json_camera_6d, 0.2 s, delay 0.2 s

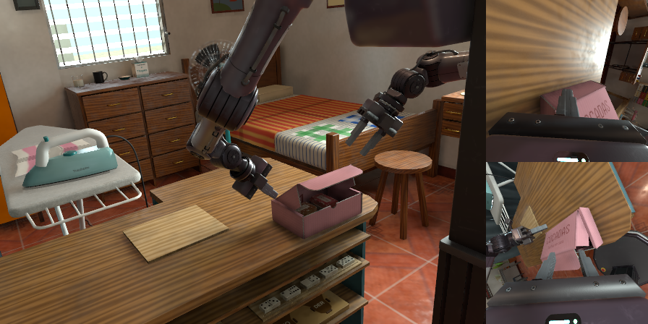R 315 -43 1065, -57 79 24, 81 49 30, 44. L 86 92 1123, 63 52 57, 57 -81 11, 0. Base. Camera 553, -9 -93 -35
{"right": {"position": [0.315, -0.043, 1.065], "rotation": [-0.121, -0.368, 0.922, 0.814, 0.495, 0.305], "gripper": 0.044}, "left": {"position": [0.086, 0.092, 1.123], "rotation": [-0.524, -0.254, 0.813, 0.570, -0.814, 0.113], "gripper": 0.000}, "base": [0.000, 0.000, 0.000]}

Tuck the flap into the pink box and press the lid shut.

{"right": {"position": [0.251, -0.029, 1.020], "rotation": [0.101, -0.298, 0.949, 0.843, 0.532, 0.078], "gripper": 0.044}, "left": {"position": [0.135, 0.086, 1.137], "rotation": [-0.527, -0.256, 0.811, 0.572, -0.812, 0.115], "gripper": 0.000}, "base": [0.000, 0.000, 0.000]}
